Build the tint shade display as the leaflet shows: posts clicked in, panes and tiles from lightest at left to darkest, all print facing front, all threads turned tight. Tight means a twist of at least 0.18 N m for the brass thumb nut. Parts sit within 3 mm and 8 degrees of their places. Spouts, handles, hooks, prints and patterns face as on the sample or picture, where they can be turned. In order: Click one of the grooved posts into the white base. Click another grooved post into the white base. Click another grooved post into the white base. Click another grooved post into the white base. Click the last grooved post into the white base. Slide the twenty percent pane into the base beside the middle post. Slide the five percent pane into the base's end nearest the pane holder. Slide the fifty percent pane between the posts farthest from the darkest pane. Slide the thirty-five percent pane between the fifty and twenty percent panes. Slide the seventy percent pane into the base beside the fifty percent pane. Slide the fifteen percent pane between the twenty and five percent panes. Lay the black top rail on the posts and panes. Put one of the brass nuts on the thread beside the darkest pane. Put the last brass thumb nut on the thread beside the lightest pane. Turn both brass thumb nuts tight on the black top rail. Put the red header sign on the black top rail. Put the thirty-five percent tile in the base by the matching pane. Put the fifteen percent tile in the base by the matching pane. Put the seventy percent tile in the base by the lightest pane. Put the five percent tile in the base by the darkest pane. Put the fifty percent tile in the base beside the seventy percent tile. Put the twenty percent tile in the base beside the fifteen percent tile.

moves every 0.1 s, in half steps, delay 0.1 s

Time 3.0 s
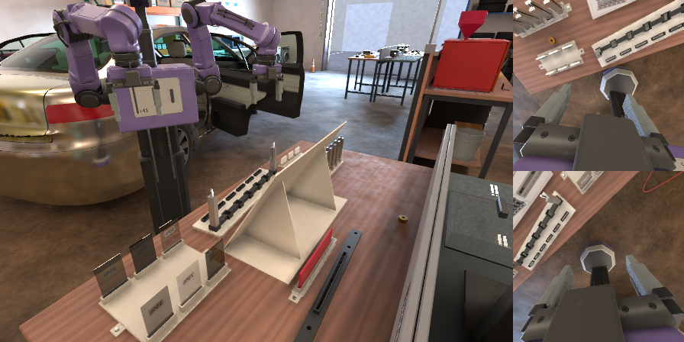C526 R416549436500600500409500458094e355492495 L506556514500600500409500458094e439481561

L503502503 B500500481
R504500501 L503502505 B502500493
R506500501 B511500500
L503500503 B524500501
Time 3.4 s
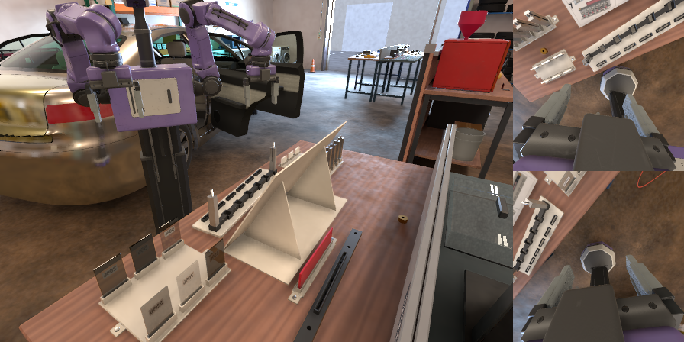C526 R407549434500600500407500464094e351492496 L502557506500600500407500464094e439480556

R505502495 B537500501
B549500501
B558500500
B565500500
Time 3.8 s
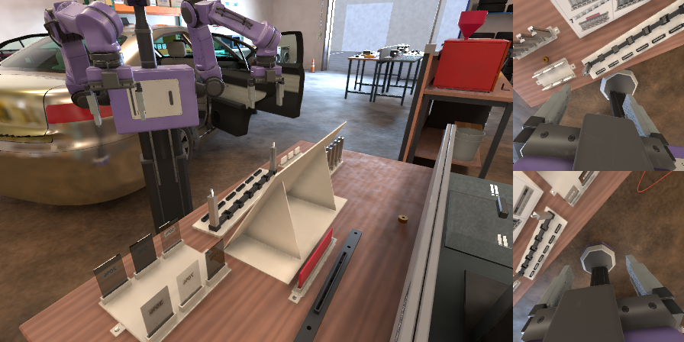C526 R413549420500600500407500464094e358492478 L508556492500600499407500464094e445480539

B567500500
B568500500
B564500500
B559500500
